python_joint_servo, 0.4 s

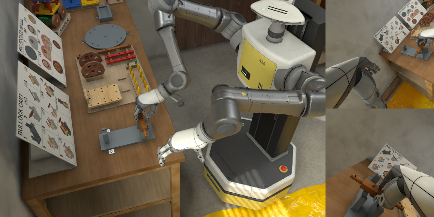R joints 118 40 -116 118 50 -74 129, 678 -35 102, 31 -8 -95, 92 -22 32, 6, tips 16 35 134, 17 66 135, 7 48 68, -11 47 60. L joints -52 146 70 78 128 -59 -4, 688 321 293, 0 0 -100, -86 52 0, 104, tips 9 10 133, 25 -112 135, 7 -113 135, -11 -113 131. Torso joints 541. Base. Camera 996 826 1174, -29 -60 -74, -88 47 -3
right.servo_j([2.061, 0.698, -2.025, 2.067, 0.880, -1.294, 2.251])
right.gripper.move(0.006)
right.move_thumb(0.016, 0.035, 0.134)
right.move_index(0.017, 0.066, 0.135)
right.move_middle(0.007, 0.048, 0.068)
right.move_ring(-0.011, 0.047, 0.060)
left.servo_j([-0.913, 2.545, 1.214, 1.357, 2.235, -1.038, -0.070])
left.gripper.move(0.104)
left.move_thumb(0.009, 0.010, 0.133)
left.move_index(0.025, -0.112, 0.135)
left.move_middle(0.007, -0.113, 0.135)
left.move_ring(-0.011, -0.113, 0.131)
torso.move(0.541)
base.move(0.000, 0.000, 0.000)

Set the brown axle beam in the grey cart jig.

right.servo_j([2.051, 0.698, -2.027, 2.069, 0.867, -1.295, 2.261])
right.gripper.move(0.000)
right.move_thumb(0.021, 0.073, 0.115)
right.move_index(0.024, 0.029, 0.115)
right.move_ring(-0.011, 0.046, 0.061)
left.servo_j([-0.913, 2.545, 1.214, 1.358, 2.236, -1.038, -0.070])
base.move(0.000, 0.000, 0.001)
